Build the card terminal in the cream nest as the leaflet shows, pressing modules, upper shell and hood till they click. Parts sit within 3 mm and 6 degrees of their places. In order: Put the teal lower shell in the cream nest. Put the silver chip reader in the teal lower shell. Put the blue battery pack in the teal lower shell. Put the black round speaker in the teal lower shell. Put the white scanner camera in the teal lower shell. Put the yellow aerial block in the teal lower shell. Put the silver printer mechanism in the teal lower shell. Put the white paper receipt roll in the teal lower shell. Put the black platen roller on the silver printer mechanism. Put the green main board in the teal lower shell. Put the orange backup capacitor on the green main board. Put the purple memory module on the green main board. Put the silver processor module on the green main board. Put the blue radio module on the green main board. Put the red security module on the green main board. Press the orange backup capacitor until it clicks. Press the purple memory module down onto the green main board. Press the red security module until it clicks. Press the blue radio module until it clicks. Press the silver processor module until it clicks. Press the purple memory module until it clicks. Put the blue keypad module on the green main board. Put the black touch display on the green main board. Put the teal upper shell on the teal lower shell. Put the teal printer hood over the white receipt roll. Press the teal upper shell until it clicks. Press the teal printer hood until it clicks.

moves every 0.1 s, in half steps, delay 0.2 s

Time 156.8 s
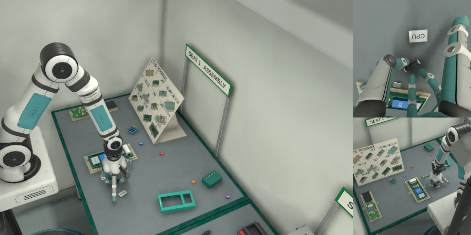C540 R451788483500600500402500521030t500476647i609465633m514519647r487518647l388464630e418631467

hold
hold
hold
Rt500504500i504498496m498497500r502497500l499500499
Rt500505500m497496500r503496500
Rt500505500m497496500r503495500
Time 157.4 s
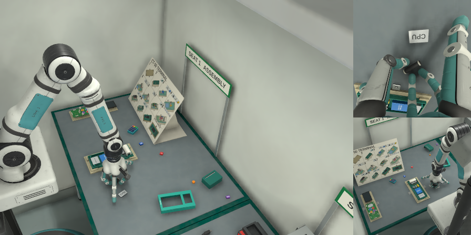C540 R451790483500600500402500521030t500477647i609465633m514519647r487518647l388464630e419632468

Rt500505500m497496500r503495500
Rt500505500m497496500r504495500
Rt500505500m497496500r504495500
Rt500505500m497495500r504495500
Rt500505500m497495500r504495499
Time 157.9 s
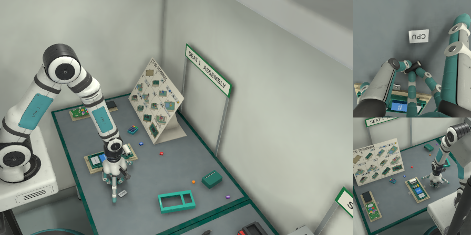C540 R451790483500600500402500521015t500485647i610464632m510513647r491512647l389464631e419632468

Rt500500499m496495500r501499499
Rt500503498m498498498r503496497
Rt500507496i501500499m497496496r504494496l501500500
R500500498i498501502m498497497l503501503
R500500498i497501503l504501503
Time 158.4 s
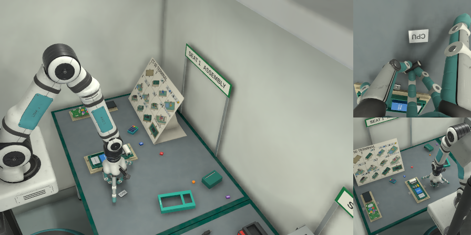C540 R451790483500600500402500521009t500486647i610464632m507510648r493510647l389464631e419632467

Rt500506497i497501503l503501502
Ri497501502
Rr503495497l505501504
Rl506502504
hold
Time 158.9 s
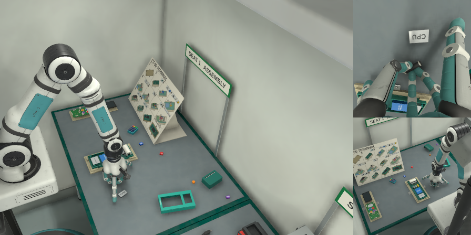C540 R451790483500600500402500521008t500487647i604466637m507510647r493510647l395466636e419632468

Ri503499498l501501501
Rm497496497l502501501
hold
R498498498l502500501
R498492498r502495498l501500500
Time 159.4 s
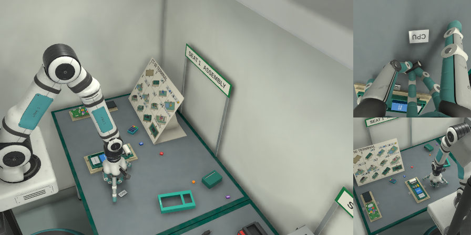C540 R451790483500600500402500521008t500487647i603467638m507510647r493510647l401468640e419632468

R498482498
R499468508500496500500
R501456524500488500500
R502454543500478500500
R502464559500472500500
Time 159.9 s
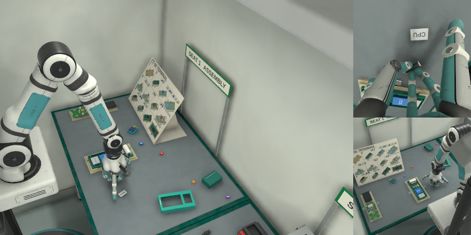C540 R451786484500600500402500520008t500487647i604466637m507510647r493510648l403468640e416630466

R501476569502468500500
R501482571502466500500
R501486571500466502500
R503488571500466502500
R503490569502466500500
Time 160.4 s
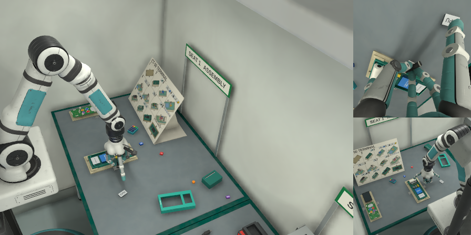C540 R451777502501600500401501490008t500487647i604466637m507510647r493510648l403468640e409627470

R501492567502466500500m499496498
R500496561502470500500
R501500551502476500500
R502504534502482500500
R499510520502488500500
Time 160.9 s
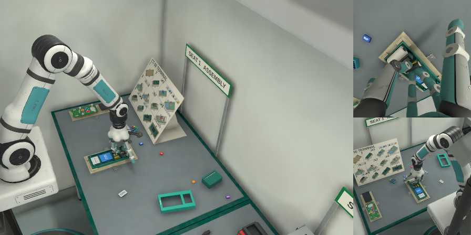C540 R452776521500600500408500460009t500487647i604466637m508510647r493510648l403468640e409630479

R499508510500494500500
R500504502
hold
hold
R498498498502500500500
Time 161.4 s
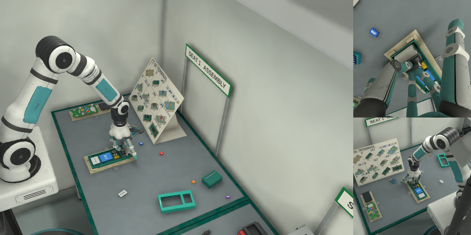C540 R452778526500600500412500453009t500487647i604466637m508510647r493510648l403468640e410633483

hold
hold
R500500498500498500500
R500502498500494500500
R498502498
R498502498500496498500
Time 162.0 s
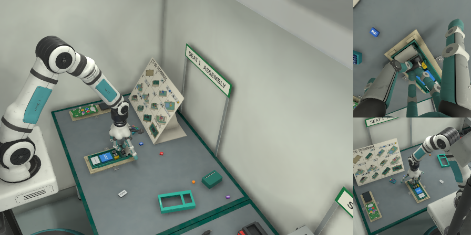C540 R452778526500600500412500452009t500487647i604466637m508510647r493510648l403468640e410633483

R498502498
R498502498
R498504498
R500506498
R500506498
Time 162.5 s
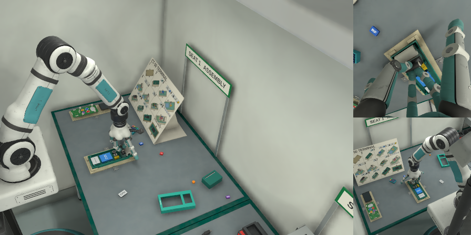C540 R452779526500600500414500450009t500487647i604466637m508510647r493510648l403468640e410633483

R500506498
hold
hold
R498504498500502500500
R498506498500502502500
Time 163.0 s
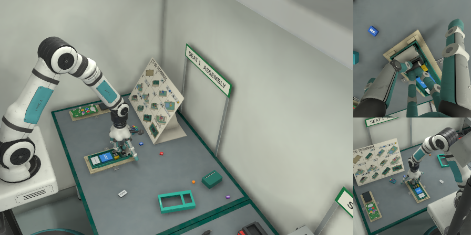C540 R452781526500600500414500450008t500487647i604466637m508510647r493509647l403468640e411634484

hold
hold
Rt500505498m498498499r500497499
Rt500502500m499499500r500499500
Rt500500499m500501500r500501500
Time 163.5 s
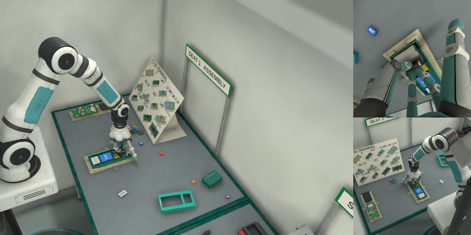C540 R452781526499600500413499450008t500487647i604466637m508509647r494509647l403468640e412635484

Rt500500499m501501500
Rt500500499m501502500r499501500
Rt500500499m501502500r499502500
Rt500498500m503504501r497504501
Rt500497499m503505501r497505501
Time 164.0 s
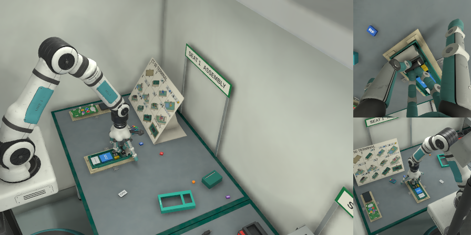C540 R452781526499600500413499450010t500484648i604466637m508510646r494509646l403468640e412635484

Rm504505502r496505502
Rt500499500m504505502
Rr496504502
Rt500501500
R500500498t500501500r497503502
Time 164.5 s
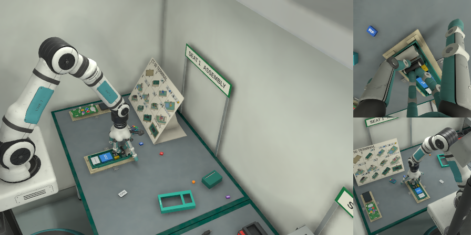C540 R452781526499600500413499450016t500482647i604466637m510513646r493512646l403468640e412635484

R500494498r497502502
R500486498m502502501
R501474496i502499498m500499500r499500500l496499498
R499466496i505498496m498498500r501499499l491497494
R498472498t500501500l489496492
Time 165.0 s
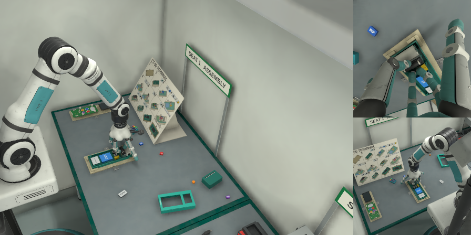C540 R452780526499600500413499450021t500483647i604466637m512515647r489515648l403468640e411634484

R500480498i504499497r501499499l490497492
R500490498i504499497m499499499l493498494
Ri504499496
R498498498l497499498
Ri504499496
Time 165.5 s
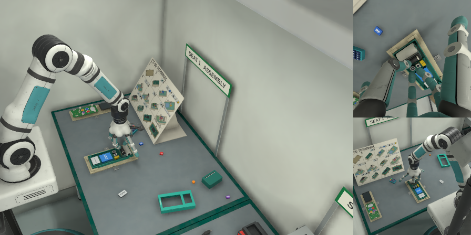C540 R452774526499600500413500450018t500483647i607465634m511514647r490514647l391465632e408631481

Ri503499498m500501501
Rt500489503i499500500m506509504r494508504l504501503
Rt500466507i491503506m520528507r480528507l513504510
Rt500443504i482506511m534547504r466547504l521507514
Rt500441496i481506511m536550496r464550496l522507513
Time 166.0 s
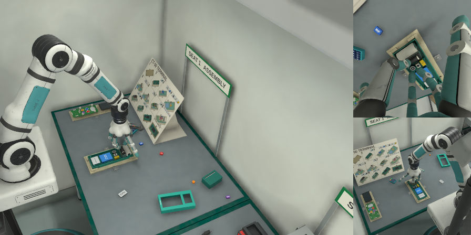C540 R452774526499600500413499450028t500477649i607465634m513518649r487517649l390464631e408631481

Rt500459493i485505508r474535493l516505509
Rt500480494
Rm505507497r495507497
hold
R498498500500502500500t500505499i498501500m499499499r500500499l502501500
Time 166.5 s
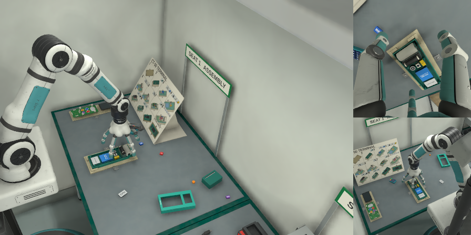C540 R452774526499600500413499450158t500411647i586472646m552571647r448571648l413472646e408631481

R493498505500506500500t500510500i495502500m497496500r503496500l505502500
R488498513500510500500t500512500i492502500m495493500r505494500l508503500
R481498520500516500500t500510500i491503500m494492500r506492500l510503500
R476498527500520500500t500507500i490503500m494492500r506492500l510503500
R471500535500524500500t500505500i490503500m494492500r506492500l510503500
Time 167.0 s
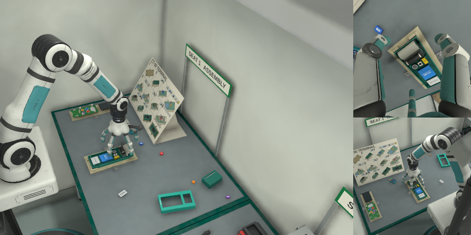C540 R450774528499600500411499454150t500420647i580474647m549568647r450568647l419474647e408631482

R467500540500530500500t500504500i490503500m494491500r506491500l510503500
R460500543500534500500t500504500i490503500m493491500r506491500l510503500
R458500547500536500500t500505500i490504500m493491500r506491500l510503500
R457498549502536500500t500507500i490504500m493491500r506491500l510503500
R457498549502536500500t500508500i489504500m493491500r507491500l510503500
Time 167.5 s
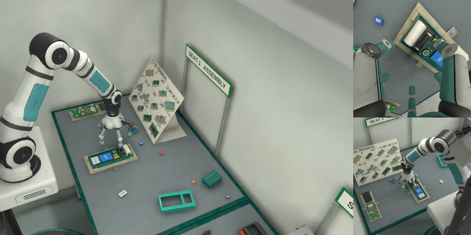C540 R442774538500600499402499478122t500429647i565479647m540554647r460555647l435479647e404632487

R457500549500536500500t500508500i489503500m493491500r507491500l511504500
R459500549500536500500t500508500i489503500m497495500r507491500l511504500
R459500549502536500500t500508500i495501500m497496500r503496500l505502500
R459498549502536500500t500508500i496501500m498496500r503496500l505501500
R460500547500536500500
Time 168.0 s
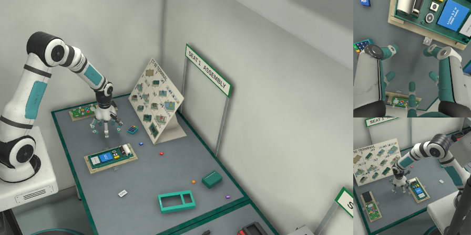C540 R429775554500600500401500516091t500442647i548484647m530542647r470541647l452484647e399635494

R460500547500536500500t500505500
R459498549502534500500t500501499i498501499l502501499
R460498547502534500500t500507499i490503498m494492498r505492498l509503498
R460498545500534500500t500502500i499500500m499500500r500500499l500501500
R460500545500534500500t500503500i498501500m498498499r502498499l502501500
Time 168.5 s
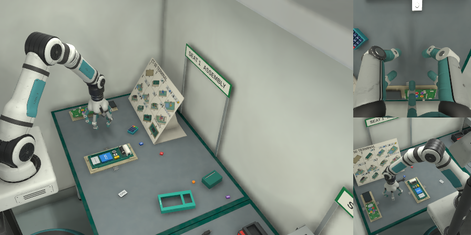C540 R418775568500600500412500548081t500449647i545485647m528538647r472538647l456485647e394638500

R462500545502534500500t500500501i504499501m502504501r498504501l496499501
R462500545502534500500
R452498556500542500500i503499500l497499500
R440500571500550500500m501501500r499501500
R437502577502554500500
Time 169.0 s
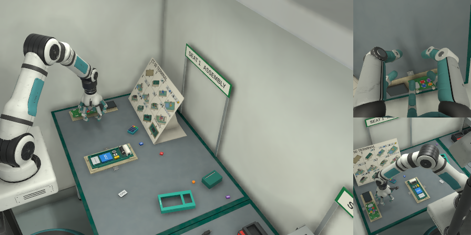C540 R407776581500600500434500575077t500453647i544486647m527538647r473538647l456486647e389643507

R440504571502552500500t500500499
R448506560502544500500
R460510547502536500500
R474512529502524500500
R486512514502512500500
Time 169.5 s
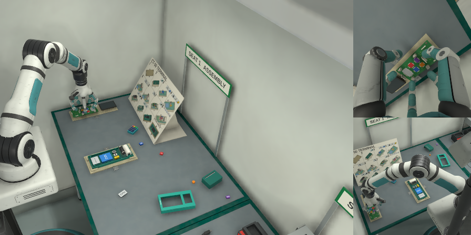C540 R392777599500600500471500596078t500453647i545485646m528538647r472538647l455485647e382653517

R494506503
R498500500
R500496498500500502500
hold
hold
